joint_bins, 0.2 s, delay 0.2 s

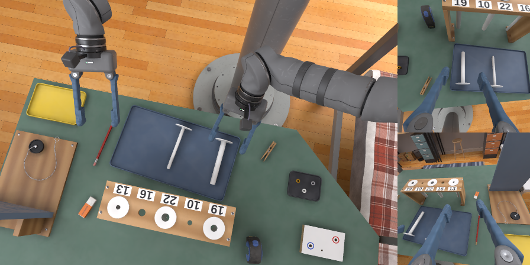R joints -43 66 31 134 56 -51 -136, 472 -421 251, 80 10 -60, 14 -99 2, 66. L joints 89 2 -119 112 69 -85 -42, 445 -94 131, 51 -14 -85, -22 -97 3, 76. Camera 647 -154 979, -24 -3 -97, -16 99 1

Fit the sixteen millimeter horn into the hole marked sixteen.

124 125 134 127 134 128 121 136 121 123 124 122 125 127 134 157
